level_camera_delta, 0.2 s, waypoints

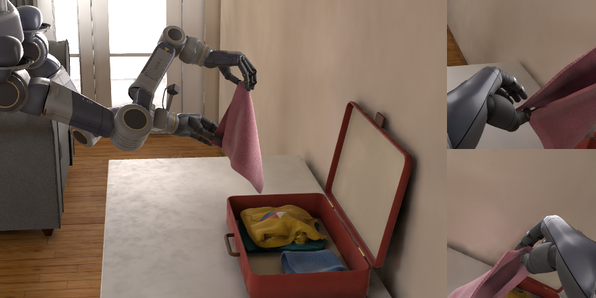R 70 515 1875, 50 87 2, 87 -50 4, 0, tips 7 48 121, 18 56 125, 4 62 128, -12 53 122, -27 53 109. L -1 676 1905, 86 47 -19, -21 0 -98, 17, tips 15 -33 123, 21 -64 125, 4 -67 125, -12 -66 121, -27 -68 109. Base. Camera 858, 1 35 94, 100 -2 0

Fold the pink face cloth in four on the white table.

R500500500t513526485i502480491m501484493r500498499l500500500 L500500500500500500493t501492498i500505499m500504499r500503500l500503500 B500500500
